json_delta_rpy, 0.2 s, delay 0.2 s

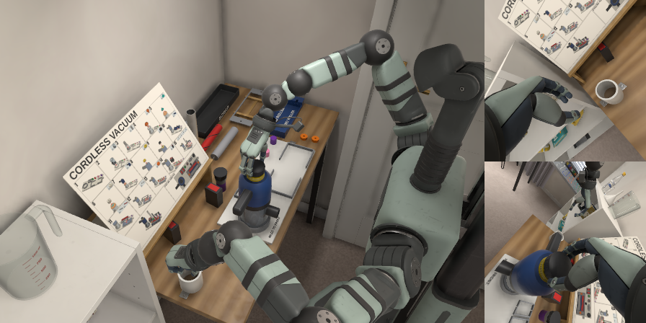R 474 9 258, 0 -1 -100, 26 96 -1, 46, tips 12 10 105, 20 67 105, 5 68 105, -8 34 51. L 512 341 200, -1 -1 -100, -100 0 1, 26, tips 13 -20 105, 20 -58 106, 6 -58 105, -9 -34 55. Base. Camera 174 751 1092, 29 -64 -71, -91 -41 0

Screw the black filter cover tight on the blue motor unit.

{"right": {"position": {"x": -0.5, "y": 0.7, "z": 0.0}, "rotation": {"roll": -0.1, "pitch": -0.3, "yaw": -20.4}, "grip": 0.39, "thumb": {"thumb_x": 1.0, "thumb_y": 0.3, "thumb_z": -0.2}, "ring": {"ring_x": 0.0, "ring_y": 1.0, "ring_z": -1.5}}, "left": {"position": {"x": -0.3, "y": 0.0, "z": 0.2}}}
